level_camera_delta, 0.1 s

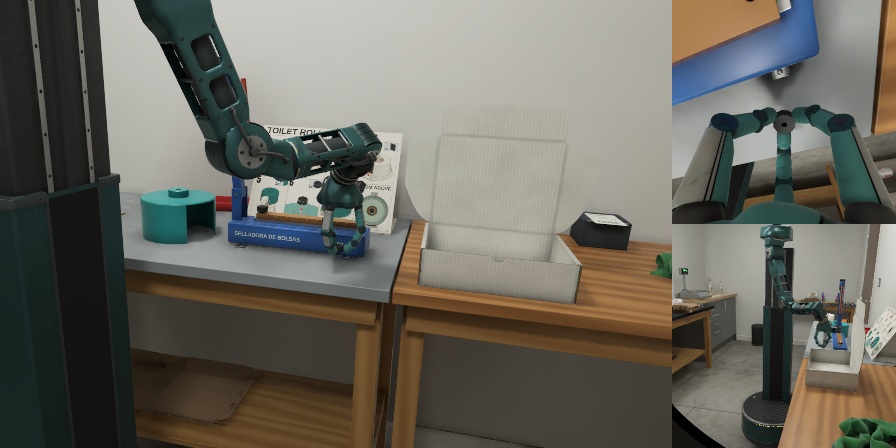R 18 328 1038, 0 100 0, 49 0 -87, 21, tips 0 -19 152, 17 10 152, -16 9 151. Base. Camera 373, 1 26 97, 100 -4 0

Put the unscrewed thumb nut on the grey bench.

R500522500500500500485t500511495i486491492m514492493 B500500500
